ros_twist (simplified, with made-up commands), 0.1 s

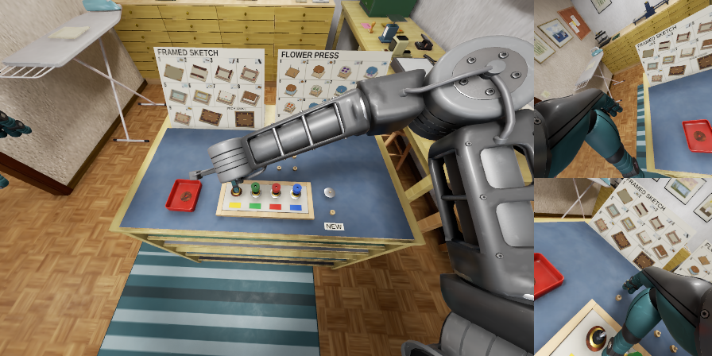R 551 -65 960, 0 0 -100, 97 -26 0, 96, tips 15 -12 123, 24 106 124, 7 106 126, -10 40 66. L 560 272 1212, 0 0 -100, -100 0 0, 96, tips 15 12 123, 21 -106 124, 4 -106 125, -13 -107 122. Base. Head -24 58. Camera 223 -28 1430, 49 -22 -85, -41 -91 0

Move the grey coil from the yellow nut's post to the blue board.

right_twist: {linear: {x: -0.058, y: 0.031, z: -0.025}, angular: {x: 0.00, y: 0.00, z: 0.00}}
right_gripper: {position: 0.096}
right_thumb: {thumb_x: 0.000, thumb_y: 0.000, thumb_z: 0.000}
right_index: {index_x: 0.000, index_y: 0.000, index_z: 0.000}
right_middle: {middle_x: 0.000, middle_y: 0.000, middle_z: 0.000}
right_ring: {ring_x: 0.000, ring_y: 0.000, ring_z: 0.000}
left_twist: {linear: {x: 0.000, y: 0.000, z: 0.000}, angular: {x: 0.00, y: 0.00, z: 0.00}}
left_gripper: {position: 0.096}
left_thumb: {thumb_x: 0.000, thumb_y: 0.000, thumb_z: 0.000}
left_index: {index_x: 0.000, index_y: 0.000, index_z: 0.000}
left_middle: {middle_x: 0.000, middle_y: 0.000, middle_z: 0.000}
left_ring: {ring_x: 0.000, ring_y: 0.000, ring_z: 0.000}
cmd_vel: {linear: {x: 0.000, y: 0.000}, angular: {z: 0.00}}
head: {pan: 0.00, tilt: 0.00}
